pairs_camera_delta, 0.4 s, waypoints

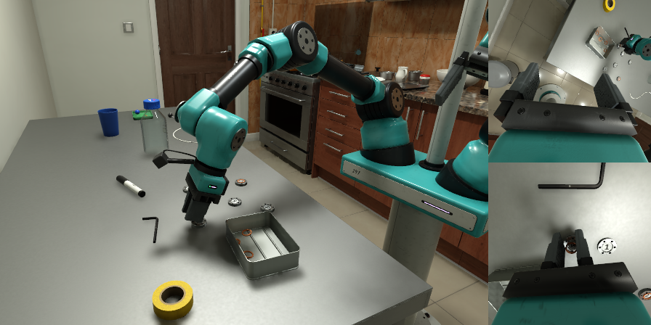R -110 107 698, -36 90 25, -35 -38 85, 21. L 333 -76 453, -54 84 11, -68 -51 53, 94. Camera 407, 1 -92 -39

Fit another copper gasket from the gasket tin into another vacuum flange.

R: position x=-1 y=+8 z=+4 grip=-3
